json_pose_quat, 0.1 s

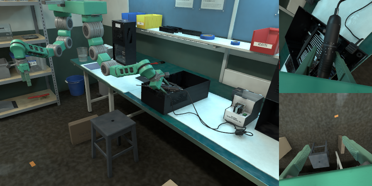R 470 77 898, 0 0 -100, 0 -100 0, 104. L -142 828 911, -70 15 -70, 71 30 -64, 51. Base. Camera 799 1557 1454, -62 -65 -44, -72 69 1
{"right": {"position": [0.470, 0.077, 0.898], "rotation": [0.000, 1.000, 0.000, 0.000], "gripper": 0.104}, "left": {"position": [-0.142, 0.828, 0.911], "rotation": [0.348, -0.568, -0.727, 0.168], "gripper": 0.051}, "base": [0.000, 0.000, 0.000]}

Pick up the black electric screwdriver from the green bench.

{"right": {"position": [0.470, 0.078, 0.898]}, "left": {"position": [-0.143, 0.828, 0.912], "rotation": [0.349, -0.567, -0.727, 0.167], "gripper": 0.011}}
